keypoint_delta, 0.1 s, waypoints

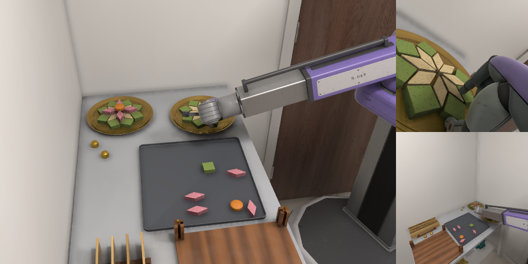R 71 900 1242, 7 94 33, 20 -34 92, 22, tips 14 19 122, 15 76 123, 7 36 87, -9 31 78, -19 32 70. Camera 1753, 1 61 79, 100 -2 0

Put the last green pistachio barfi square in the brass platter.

R500500500501498504499501496t500499500i500500500m500500500r500500500l500500501
